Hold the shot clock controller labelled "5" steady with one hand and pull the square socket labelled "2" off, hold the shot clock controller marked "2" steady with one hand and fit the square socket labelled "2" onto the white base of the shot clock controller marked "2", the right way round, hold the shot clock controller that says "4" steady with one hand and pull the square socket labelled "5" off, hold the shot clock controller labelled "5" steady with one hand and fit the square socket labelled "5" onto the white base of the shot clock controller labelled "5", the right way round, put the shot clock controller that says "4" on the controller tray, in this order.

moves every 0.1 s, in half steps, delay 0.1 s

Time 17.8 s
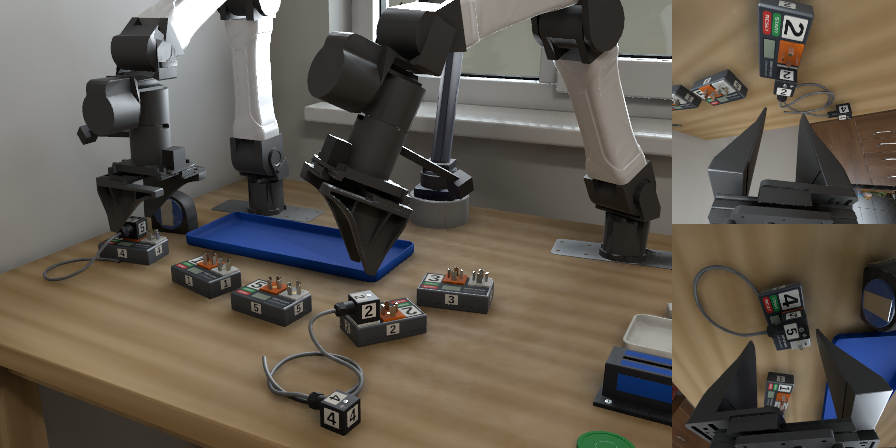C519 R422589511497600501538500592075 L504579442456589489537507407041

R522522497501504494500
hold
hold
R502524489496500499500
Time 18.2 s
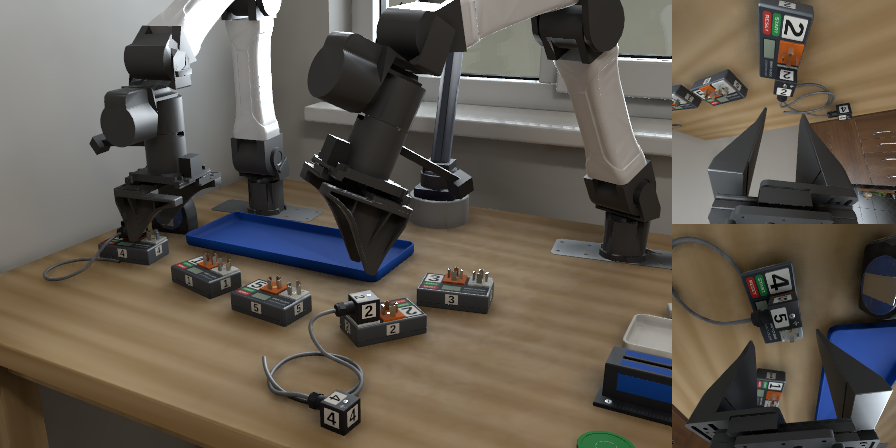C519 R427592511499600503536498593075 L504579442456589489537507407041

R498536482494496501500
R499550486
R503558493500496500500
R503556497
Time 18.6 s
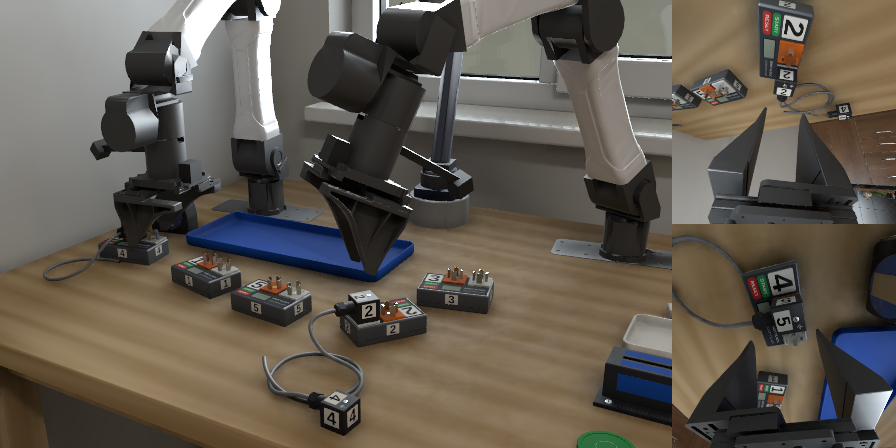C519 R426595510498600501536500593075 L504579442456589489537507407041

R503548497502498500500
R503538495
R503528495
R503522495
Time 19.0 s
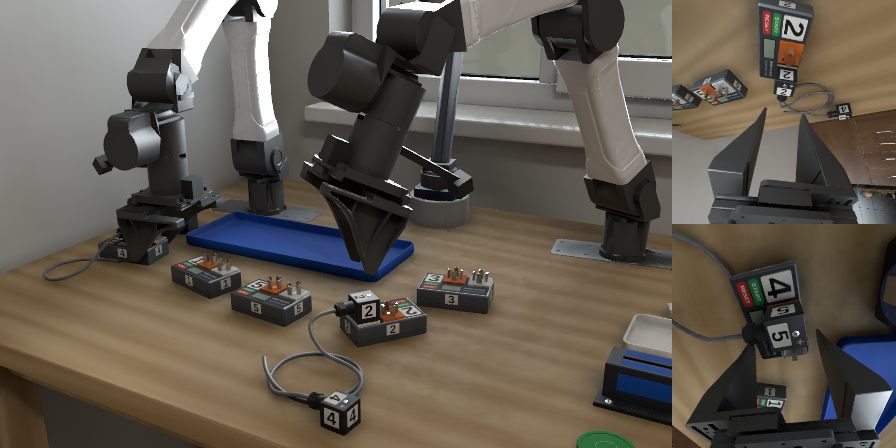C519 R426600510499600502536499593075 L504579442456589489537507407041

hold
hold
R504516499501498498460
R504516501501498498460
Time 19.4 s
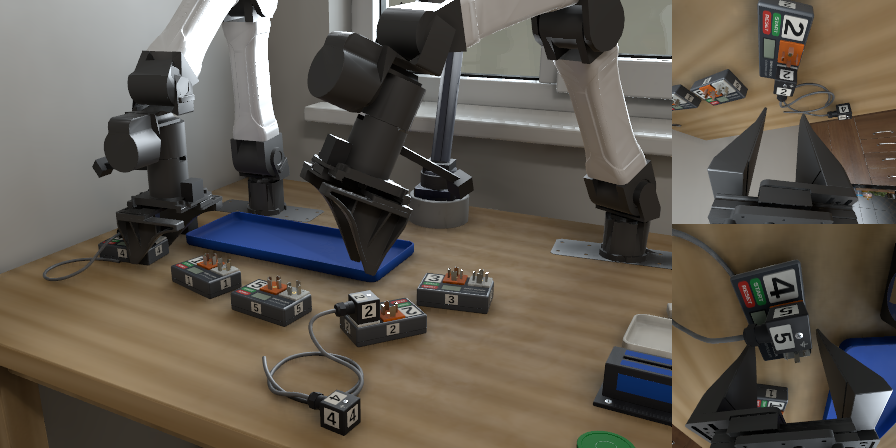C519 R426601510498600501536500593075 L504579442456589489537507407041

R504516501503498497460
R504514501503498497490
R504514501503498497490
R504514501503498497490
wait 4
R504472509504508499500 L543456484503464497500
R509432514504516499500 L586430465508430492500
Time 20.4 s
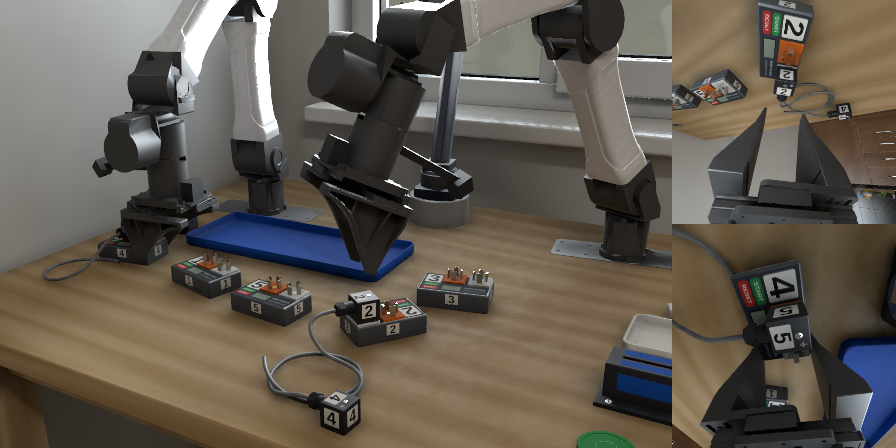C519 R426601510498600501536500593054 L504579442456589489537507407041

R538406503502524500500 L631426455513400485500
R569392478499530504500 L665426443512382483500
R600404444499530506500 L676434443508378484500
R620430423505530505500 L670450452507382486500
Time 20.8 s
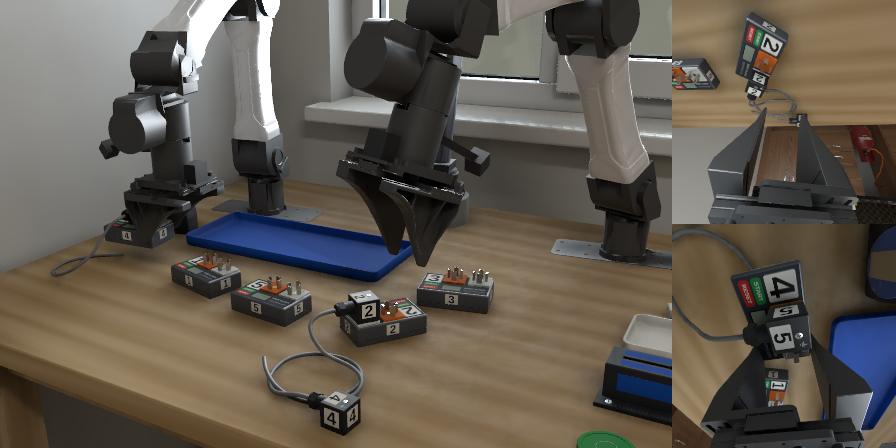C519 R431591507498600502542499591054 L519573435468593481570509429041

R628452415507534504500 L657472469507392488500
R631472412512536506500 L641492481508404490500
R639486416510538506500 L611504484503422495500
R646490423508538508500 L581508485498440499500
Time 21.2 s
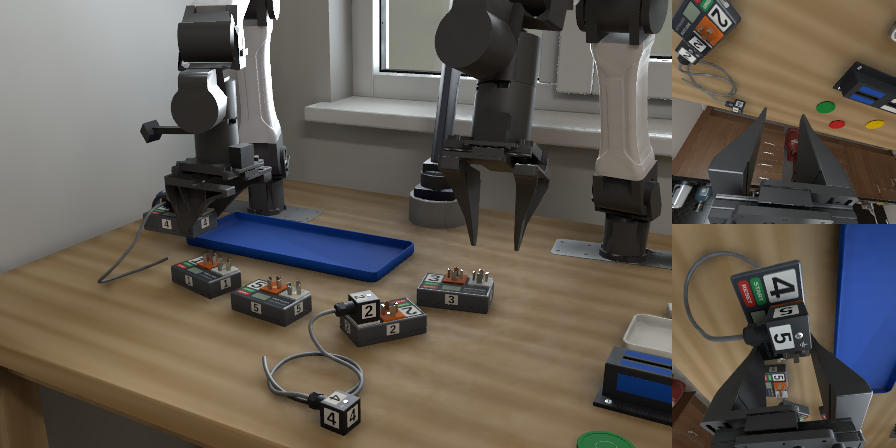C519 R451584491498600501548500588054 L540569428483594471595508470041

R650498432506536509500 L549504489
R653510444506534509500
R654522456506532509500
R657532461506528509500
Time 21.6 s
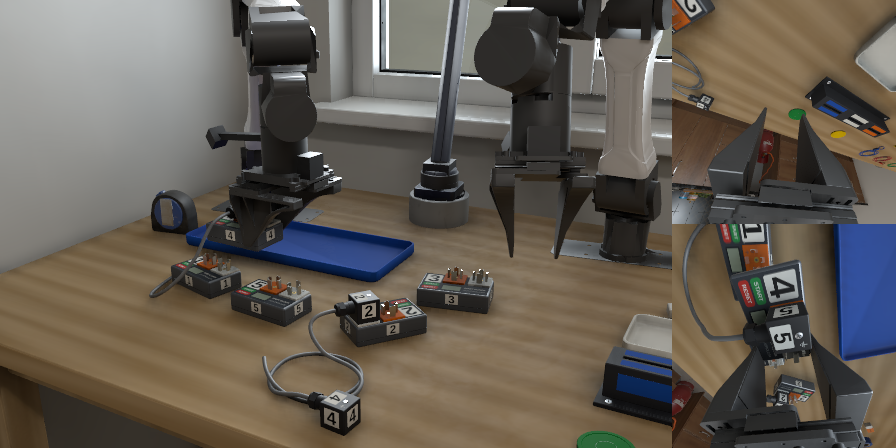C519 R475584477498600500556501583054 L548572427491595471599506488041

R660548454502522508500 L506488488
R654562448497516505500
R615570455493512504500
R565574470494512501500
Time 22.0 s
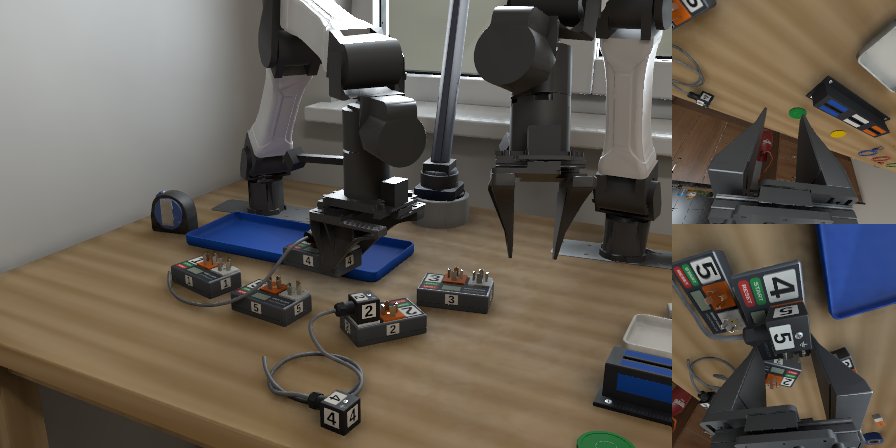C519 R501591468499600498560502580054 L547572427490595470599506488041

R519570494499510504500
R493566504503510505500
R484562510506508507500
R484556510
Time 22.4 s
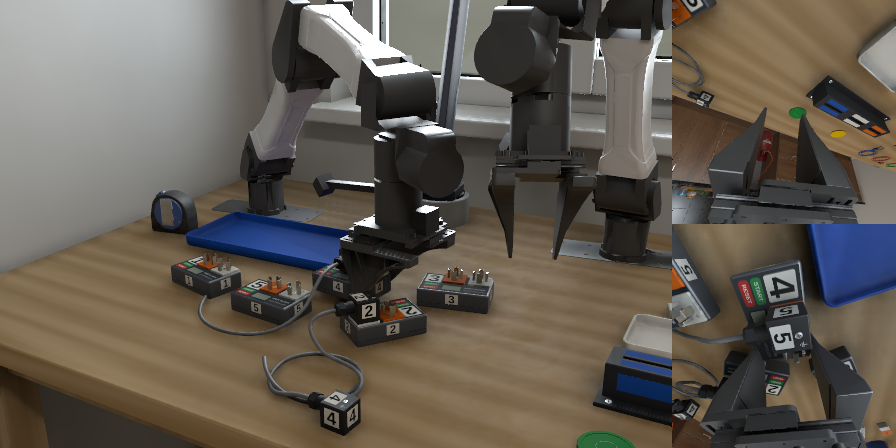C519 R506599468499600498562502579054 L547572427490595470599506489041

R486544503503506505500
R490542500
hold
hold
R490542500503504503521
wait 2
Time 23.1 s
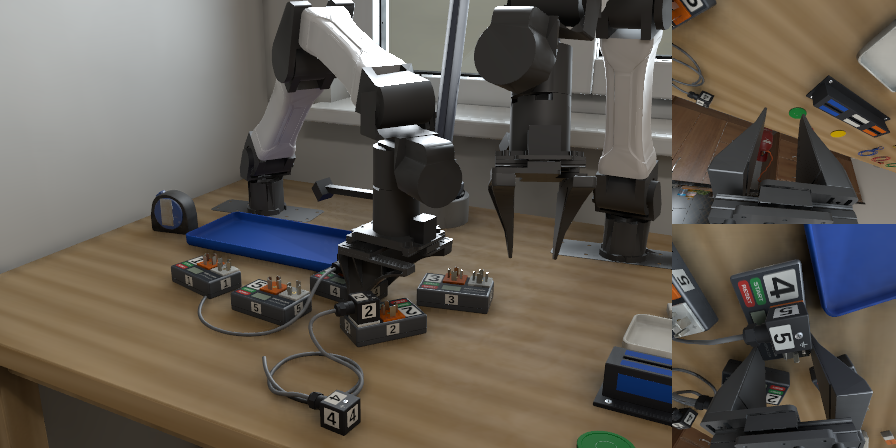C519 R506600469498600499562502578061 L547572427490595470599506489041

R491532498503504503500
R490500500
R489444505500502502500
R493410506500504498500
R504400499495508495500
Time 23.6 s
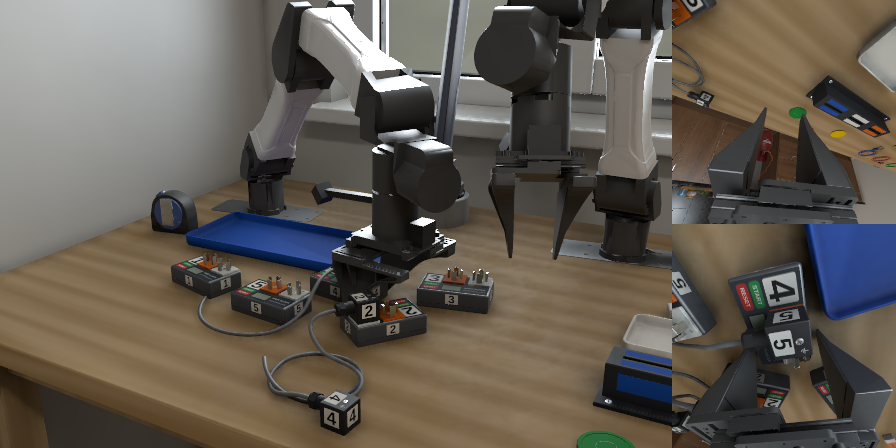C519 R505601469498600500562501578075 L547572427490595470599506489041

R516392480484520483500
R526382461472540468500
R524376453464560453500
R512376454460578442500
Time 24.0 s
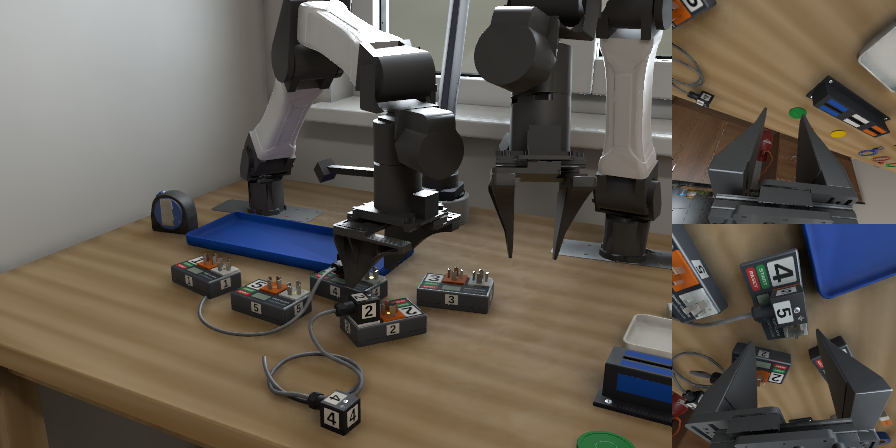C519 R507591467501600496566502576075 L547572427490595470599506489041

R499382459460588435500 L491492506487498505500
R492400473466590432500 L464498531475506508500
R490422484471590429460 L429506566467518510500
R491438490472586424460 L389512596464532513500
